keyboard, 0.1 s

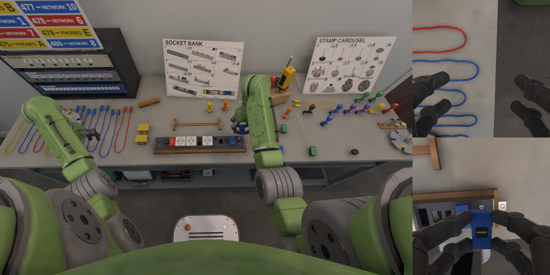R 162 656 415, 1 100 1, 100 -1 -2, 20, tips 18 -17 146, 18 19 146, -18 18 146, -18 -17 146. L -499 669 326, 0 100 0, -1 0 -100, 74, tips 18 45 146, 18 -45 147, -18 -45 147, -18 45 147. Base. Camera 794, 0 87 49, 100 0 0

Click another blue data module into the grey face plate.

R> a23 f7 s4 q1 x15 thumb 0 -1 1 index 0 1 0 middle 0 1 1 ring 0 -2 1 L> x1
